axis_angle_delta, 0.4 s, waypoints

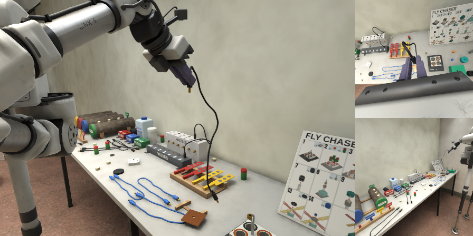R 585 -107 470, 65 28 -70, 39 -92 0, 13. Base. Camera 333 -656 504, 36 91 -22, 92 -38 -4

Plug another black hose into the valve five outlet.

position: 0.0 0.0 0.0; gripper: 0.0
base: -2.0 5.4 3.3
